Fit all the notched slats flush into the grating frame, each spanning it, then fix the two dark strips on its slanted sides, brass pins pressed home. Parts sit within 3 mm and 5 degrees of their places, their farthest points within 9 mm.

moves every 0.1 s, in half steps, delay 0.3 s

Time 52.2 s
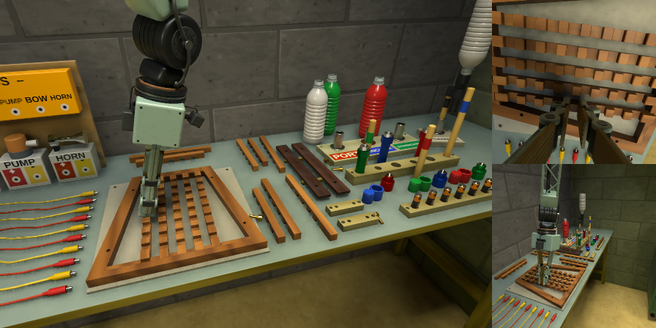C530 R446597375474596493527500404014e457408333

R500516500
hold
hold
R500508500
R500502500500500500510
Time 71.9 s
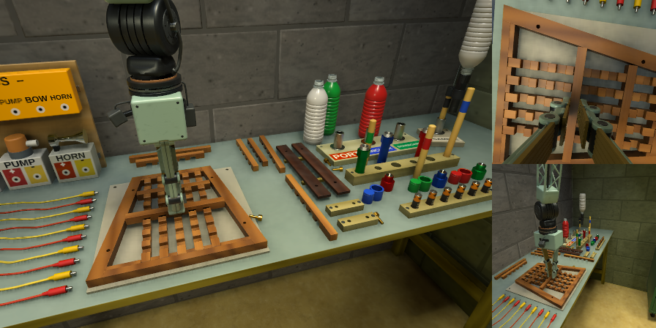C530 R461595375500600500473500596015e452402330

hold
hold
hold
R500498500
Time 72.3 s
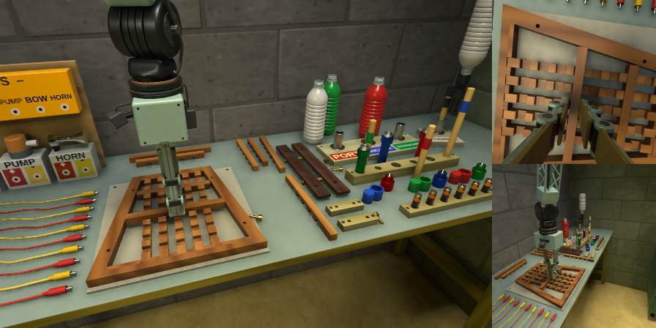C530 R461595375499600500473500596020e452402330

R500490500
R500482498
R504484486
R507494477
R505506480
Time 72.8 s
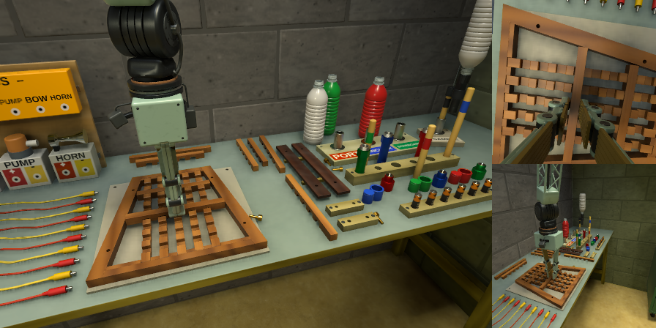C530 R461595375500600500473500596020e452402330

R501512492
R500516502
R500514502
R500514500
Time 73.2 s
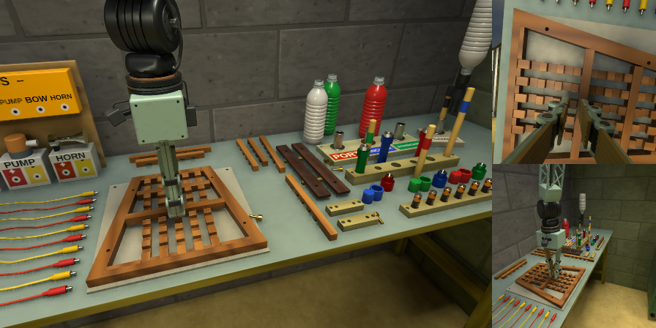C530 R462593372499600500473500596020e453400328

R500516500500500498500
hold
hold
hold
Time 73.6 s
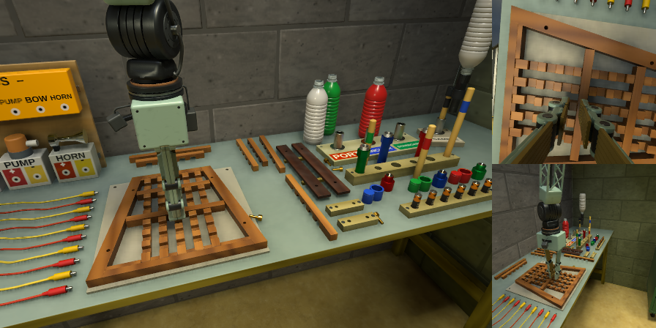C530 R462595372499600500473500596020e453401330

R500490500
R499472510
R488462543
R478468580
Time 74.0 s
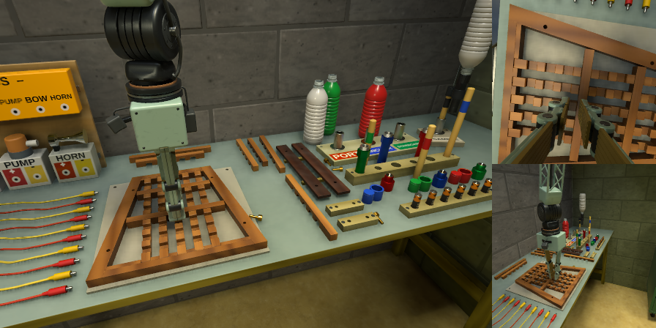C530 R462596372500600501473499596020e453401329

R473484601
R470494607
R470500609
R470504609
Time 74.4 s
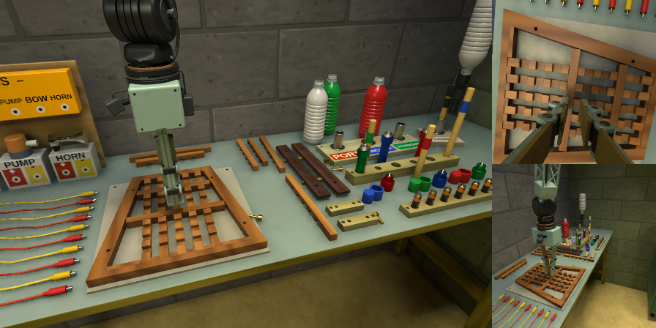C530 R460589380500600500473500596020e450399329

R470502609
R470502609
R470502609
R472502607
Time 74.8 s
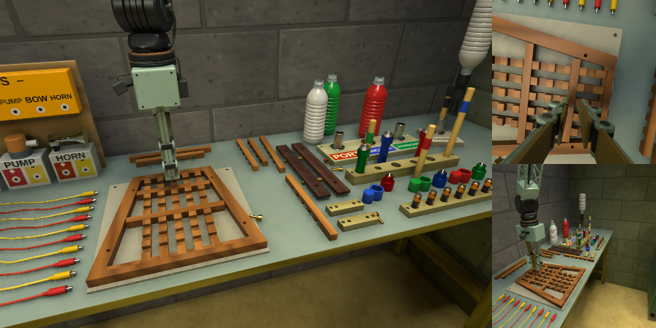C530 R453589406500600498473502596020e442411338

R472504605
R472510595
R481522570
R488532543
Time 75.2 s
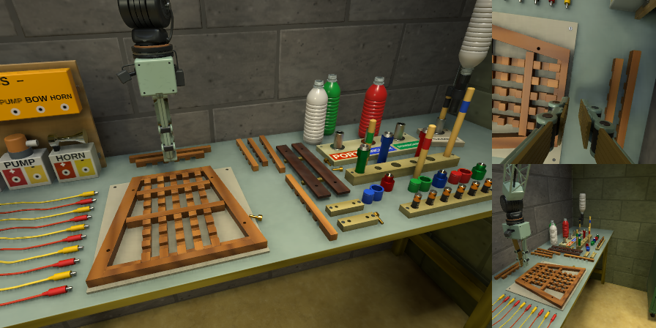C530 R447589428500600498473502596020e438425345

R495528520
R497520506
R500508500
hold
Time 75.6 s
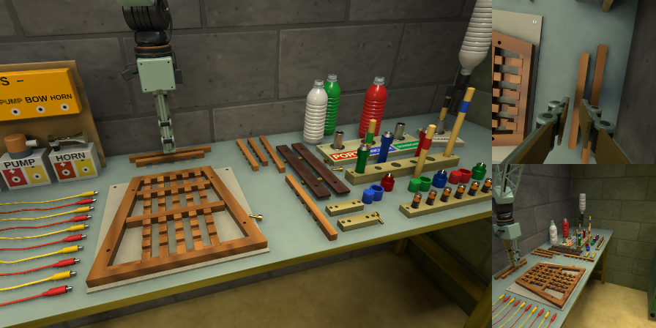C530 R443593441500600498473502596020e436437350

hold
R500500500
R500502500
R500508500
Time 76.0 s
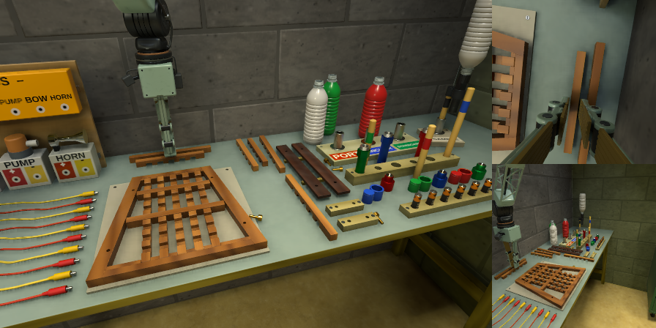C530 R443595441500600500473500596020e436436350

R498514500
R498516500
R500514500
hold
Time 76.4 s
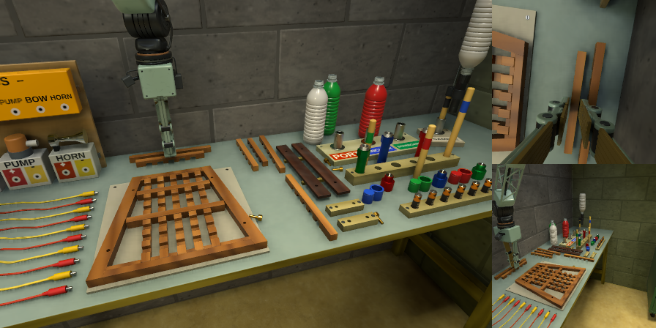C530 R443596441500600500473500596020e436437350

R500504500
R500500500500500500480
hold
hold
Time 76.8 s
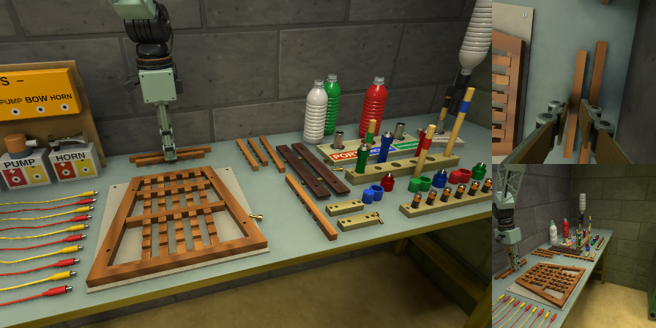C530 R443598441500600500473500596020e436439350

hold
hold
hold
hold
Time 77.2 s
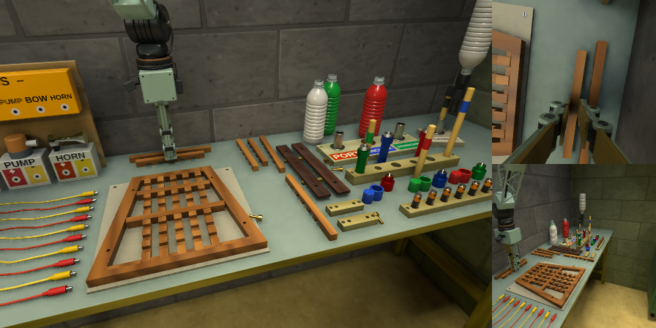C530 R443598441500600500473500596015e436439350

hold
R500482500
R501462496
R504444484
R508442469
R516458438
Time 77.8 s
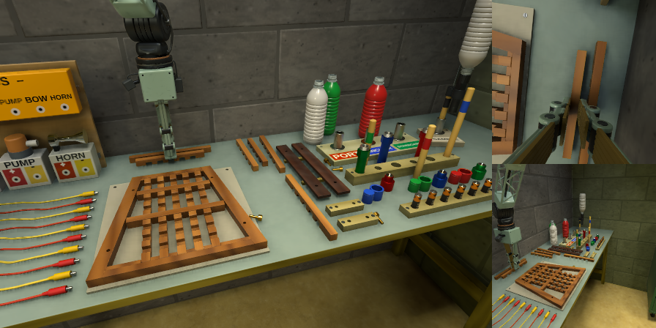C530 R443596441500600500473500596015e436438350

R525478412
R529494399
R529498399
R527500399
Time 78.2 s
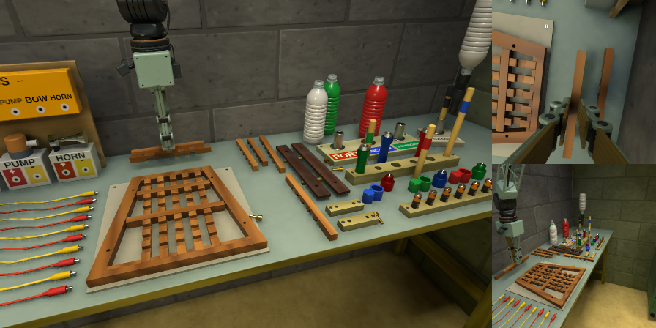C530 R445586432501600502473499596015e437424345

R529502399
R529500397
R529500399
R526504405
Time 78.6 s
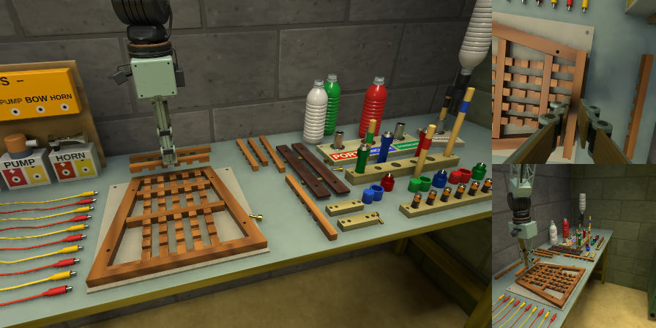C530 R452586408500600502473498596015e443407335

R525508414
R516518440
R511526465
R504526486
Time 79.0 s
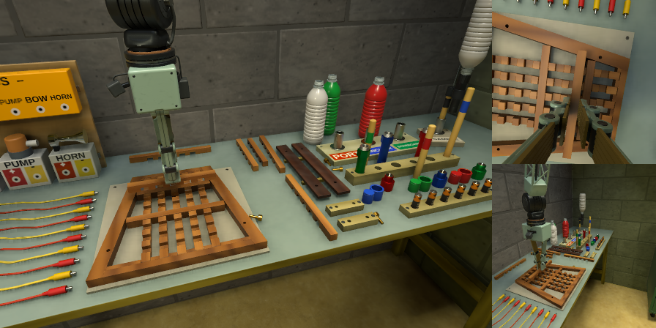C530 R458587388500600502473498596015e448399329

R500518498
hold
R500504500
hold
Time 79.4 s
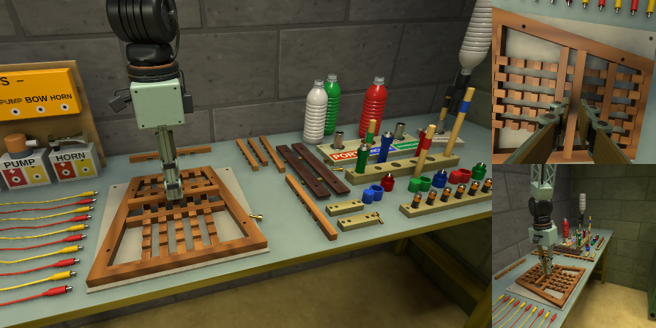C530 R459591383500600500473500596015e449401330

hold
R500508500
R500518500
R500520502
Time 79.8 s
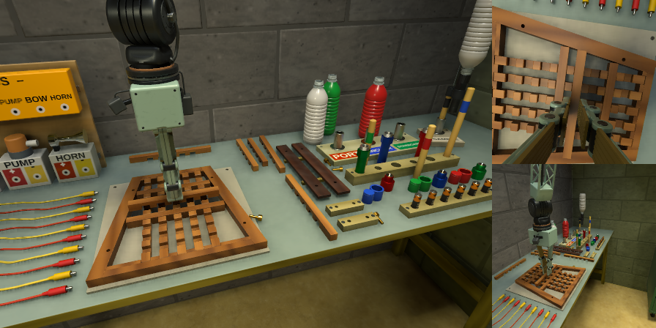C530 R459592383500600500473500596015e449402331

R500514502
R500510500
R500508500500500500510
R500506500500500500505
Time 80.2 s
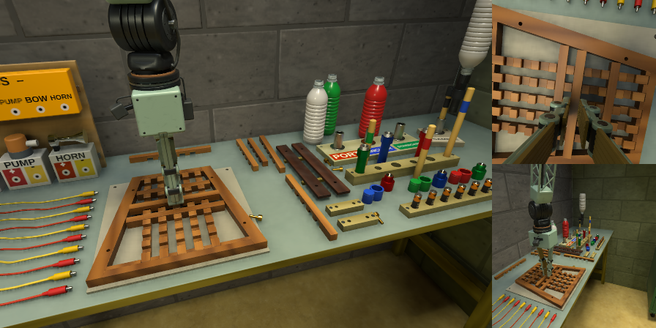C530 R459594383500600500473500596015e449404332

hold
hold
R500498500
R500490500
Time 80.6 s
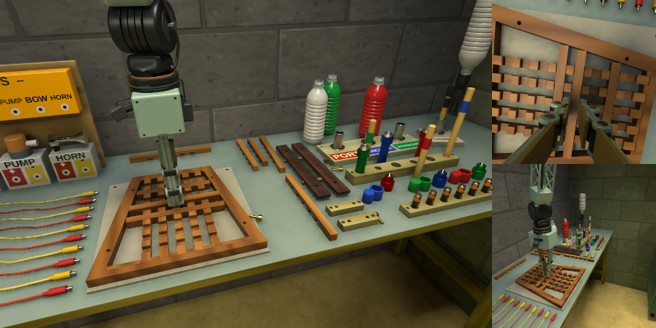C530 R459595383501600500473500596020e449405332

R500482498
R504484486
R507494477
R504506482
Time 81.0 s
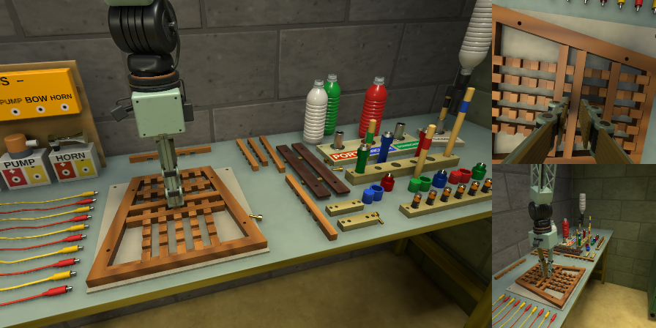C530 R459594383500600500473500596020e449403332

R501512492
R500516500
R500514500
R500516500
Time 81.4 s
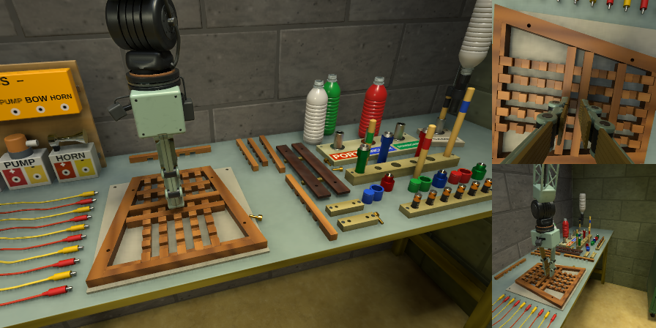C530 R460593380500600500473500596020e450402330

R500514500
R500512500
R500512500500500500500
hold
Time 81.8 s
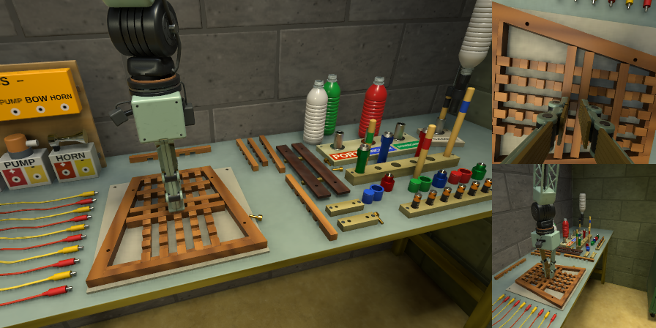C530 R460595379500600500473500596020e451404332

hold
R502492500500494500500
R508474501500486500506
R526464501500476500500
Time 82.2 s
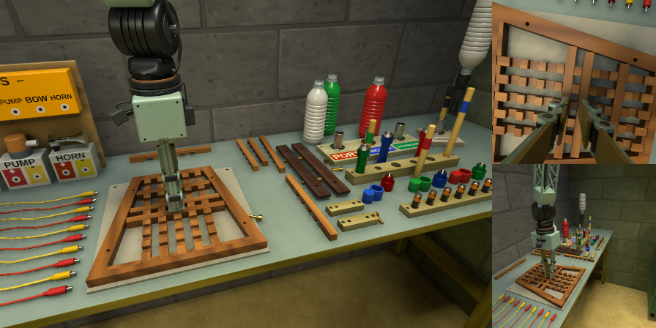C530 R460595379500600500473500596020e451404332

R546468504500468500500
R562482506500462500500
R568492505500462500500
R570498505500462500500
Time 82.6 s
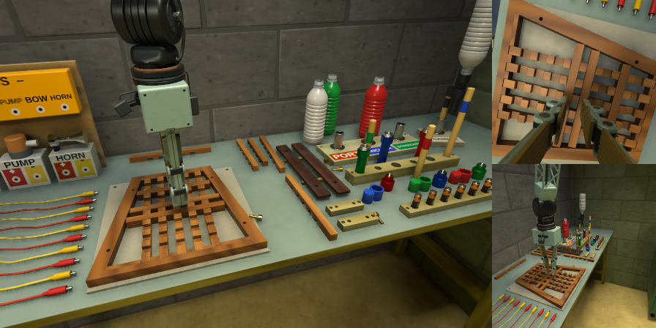C530 R465590380500600500458500591026e454400328

R570502507500462500500
R568500505500462498500
R568500505500462498500
R568500505500462498500
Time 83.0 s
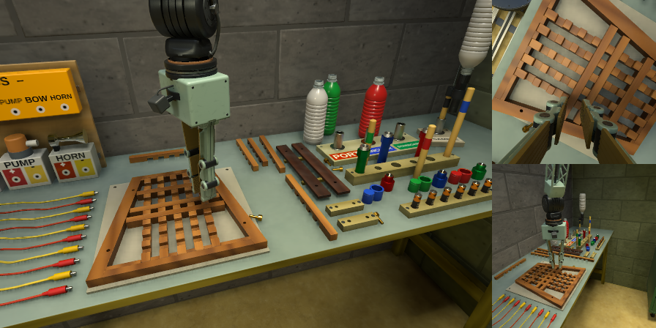C530 R480589381499600500434499575026e464401326

R568502505500462498500
R568502505500462498500
R568500505502464498500
R568500505502464498500
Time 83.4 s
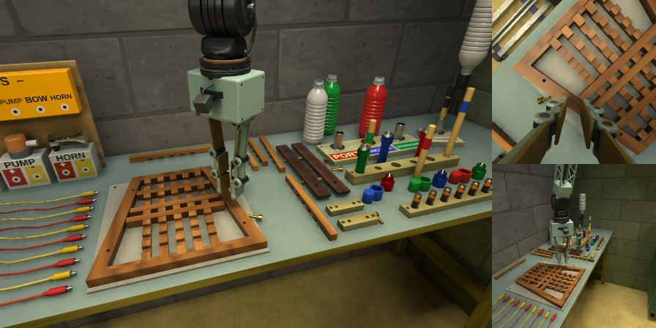C530 R494589382499600500416499554026e473403325

R568500505500462498500
R568500505500462498500
R568500505500462498500
R568500505502462498500
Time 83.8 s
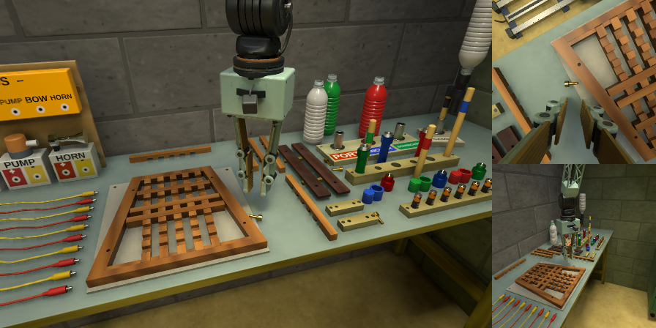C530 R509589383499600500404499528026e482406323

R568502507502462498500
R568504505501464496500
R564510504501464496500
R552520505500466498500
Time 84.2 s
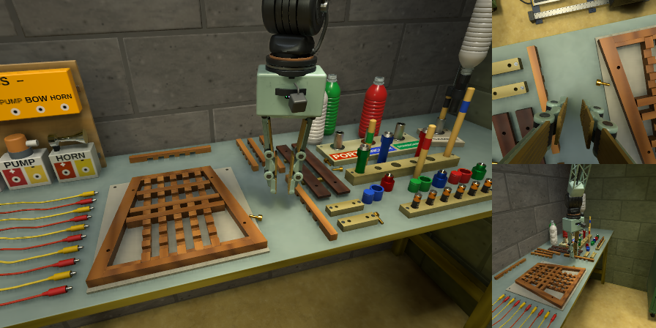C530 R521589384499600500400499503026e488409322

R536528503502472498500
R516528502502484498500
R504518501
R500506500
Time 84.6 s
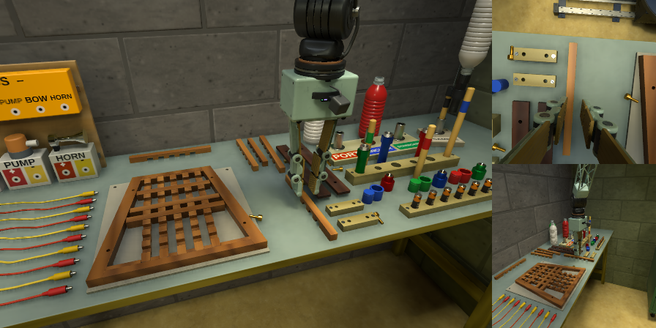C530 R534593385499600500403499475026e497416321

hold
R500500500500500498500
hold
hold
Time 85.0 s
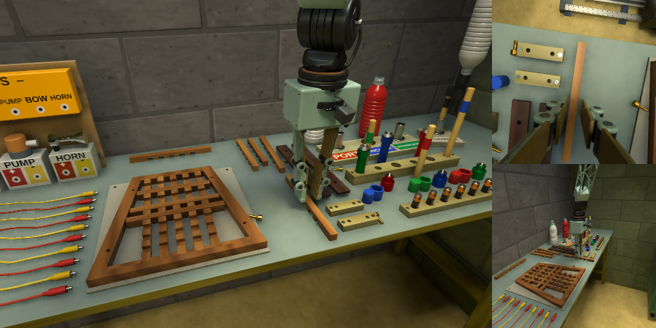C530 R535595385499600500404500473026e498418322

R500508500
R500516500
R500518502
R500514500
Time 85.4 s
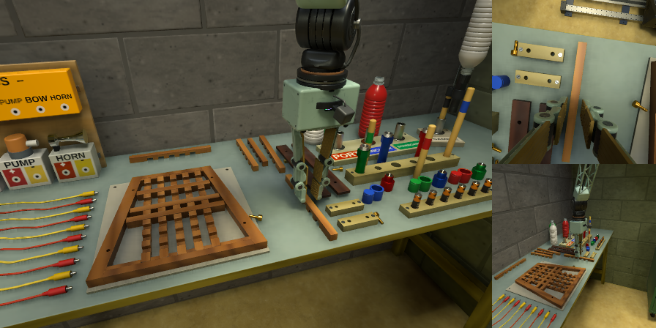C530 R535595385500600500404500473026e498418322

hold
R500504500
hold
R500500500500500500474
